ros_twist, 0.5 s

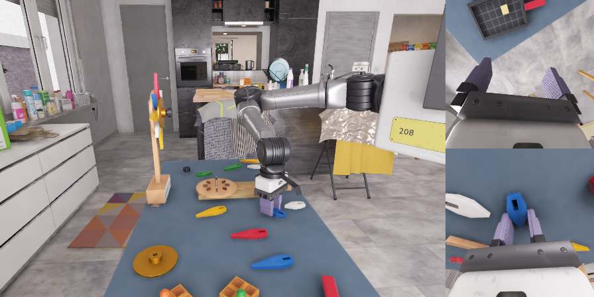R 401 -242 774, 0 0 -100, 96 28 0, 29. L 488 235 1048, 10 -30 -95, -93 -37 2, 94. Base. Camera 857 248 1159, -49 -82 -30, -85 52 -1

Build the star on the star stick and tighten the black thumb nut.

right_twist: {linear: {x: 0.014, y: -0.017, z: 0.044}, angular: {x: 0.00, y: 0.00, z: 0.16}}
right_gripper: {position: 0.000}
left_twist: {linear: {x: 0.000, y: 0.000, z: 0.000}, angular: {x: 0.00, y: 0.00, z: 0.00}}
left_gripper: {position: 0.094}
cmd_vel: {linear: {x: 0.000, y: 0.000}, angular: {z: 0.000}}
